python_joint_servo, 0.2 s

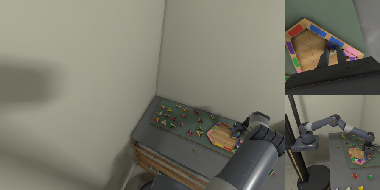R joints 26 79 28 0 74 -14, 654 -295 42, -1 1 -100, -22 -98 0, 24. Torso joints 584. Base. Camera 18 190 768, 68 33 -66, 44 -90 0
arm.servo_j([0.461, 1.374, 0.484, -0.001, 1.297, -0.237])
arm.gripper.move(0.024)
torso.move(0.584)
base.move(0.000, 0.000, 0.000)

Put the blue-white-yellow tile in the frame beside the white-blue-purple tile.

arm.servo_j([0.461, 1.363, 0.483, 0.000, 1.309, -0.237])
base.move(0.000, 0.000, 0.001)
